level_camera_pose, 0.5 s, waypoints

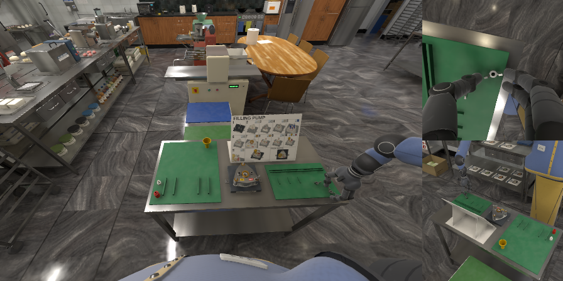R 639 773 354, 0 100 0, 17 0 -99, 43, tips 0 -33 177, 15 32 178, -15 32 178. Base. Camera 808, 0 73 68, 100 1 0
R660693339500600500517500401043t500500500i500500500m500500500 B500500500

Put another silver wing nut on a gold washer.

R660693339500600500517500401032t500504500i500496500m500492500
